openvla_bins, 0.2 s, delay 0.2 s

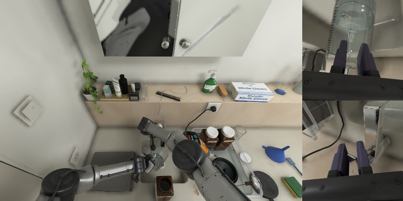R 74 218 807, 60 48 64, -79 43 43, 18. L -3 379 797, 39 30 87, -71 -50 49, 22. Base. Head -6 46. Camera 891, 0 -70 -72

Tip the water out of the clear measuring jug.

129 130 129 129 128 129 31 128 128 128 128 128 128 1 128 128 128 128 128
